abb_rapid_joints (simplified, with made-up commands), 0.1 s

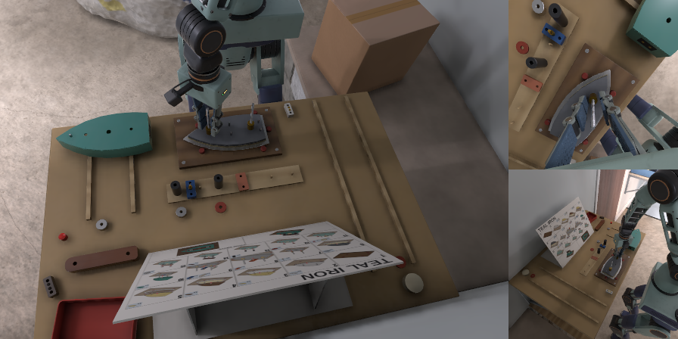R joints -20 28 -47 138 45 29 -22, 323 -123 70, 1 0 -100, -67 -74 0, 26. Torso joints 382. Base. Camera 795 -154 747, -43 16 -89, 20 98 7
MoveAbsJ [-19.6,27.9,-46.7,138.4,44.9,28.7,-22.4], v10, fine, tool0;
g_MoveTo 26.3;
Set_torso [382.2];
Set_base [0.0,0.0,0.0];

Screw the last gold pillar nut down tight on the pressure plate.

MoveAbsJ [-13.2,25.6,-39.5,138.0,37.4,26.8,-43.5], v300, fine, tool0;
